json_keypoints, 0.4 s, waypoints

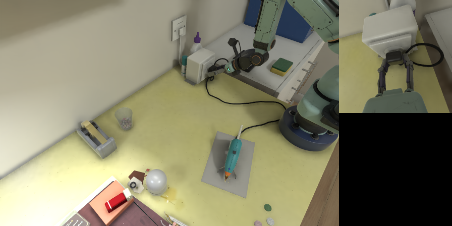R 392 -1 63, 77 3 -64, 5 -100 0, 35. Camera 50 649 579, 46 -50 -74, -74 -68 0
{"arm": {"points": [299.5, -4.8, 139.4, 390.4, 27.1, 62.6, 393.0, -28.3, 62.8]}}

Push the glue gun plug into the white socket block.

{"arm": {"points": [314.1, -4.7, 140.2, 405.4, 22.1, 63.7, 407.7, -23.2, 63.9]}}
